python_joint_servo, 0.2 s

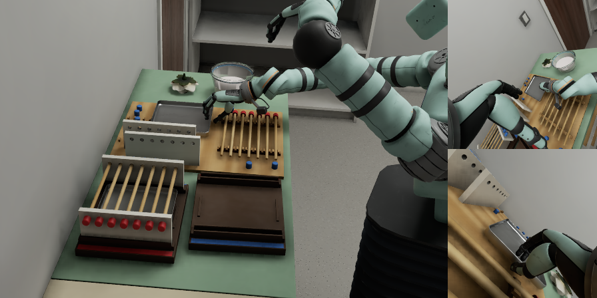R joints 67 38 -52 84 37 -52 63, 689 -71 29, 40 15 -90, 85 31 43, 14, tips 13 26 104, 18 52 105, 3 53 105. L joints 134 41 -75 95 127 -114 121, 467 -32 327, 0 0 -100, -100 0 0, 81, tips 13 10 103, 18 -89 104, 3 -90 105. Torso joints 196. Base. Camera 76 1297 890, 32 -78 -54, -91 -41 4
right.servo_j([1.167, 0.670, -0.913, 1.473, 0.646, -0.901, 1.099])
right.gripper.move(0.014)
right.move_thumb(0.013, 0.026, 0.104)
right.move_index(0.018, 0.052, 0.105)
right.move_middle(0.003, 0.053, 0.105)
left.servo_j([2.331, 0.714, -1.301, 1.655, 2.224, -1.984, 2.109])
left.gripper.move(0.081)
left.move_thumb(0.013, 0.010, 0.103)
left.move_index(0.018, -0.089, 0.104)
left.move_middle(0.003, -0.090, 0.105)
torso.move(0.196)
base.move(0.000, 0.000, 0.000)

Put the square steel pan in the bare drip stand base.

right.servo_j([1.168, 0.672, -0.914, 1.472, 0.647, -0.901, 1.099])
right.gripper.move(0.012)
right.move_thumb(0.013, 0.029, 0.104)
right.move_index(0.018, 0.050, 0.105)
right.move_middle(0.003, 0.050, 0.105)
